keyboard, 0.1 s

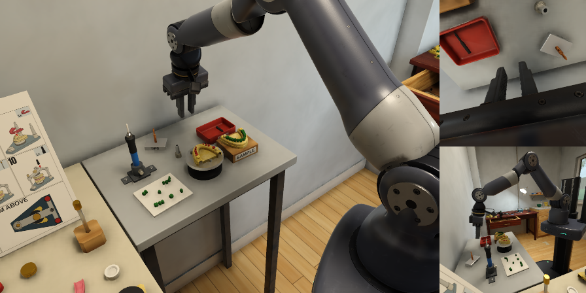R -117 503 833, -11 98 16, -81 0 -59, 22. Base. Camera 599, -3 60 80, 100 5 0

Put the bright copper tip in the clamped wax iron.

> a23 f2 s7 k2 l1
